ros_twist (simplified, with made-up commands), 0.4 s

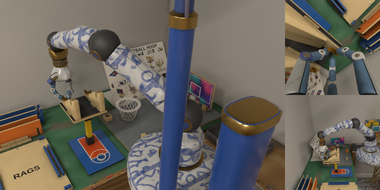R 568 248 1028, 0 -1 -100, 97 24 0, 23, tips 0 -19 147, 18 10 147, -17 9 147. Base. Camera -461 493 1657, 72 -45 -53, -52 -85 1

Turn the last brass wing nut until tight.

twist: {linear: {x: -0.017, y: -0.004, z: 0.000}, angular: {x: -0.01, y: -0.03, z: -1.98}}
gripper: {position: 0.021}
thumb: {thumb_x: 0.000, thumb_y: 0.000, thumb_z: 0.000}
index: {index_x: -0.005, index_y: -0.001, index_z: 0.000}
middle: {middle_x: 0.000, middle_y: 0.000, middle_z: 0.000}
cmd_vel: {linear: {x: 0.000, y: 0.000}, angular: {z: 0.000}}
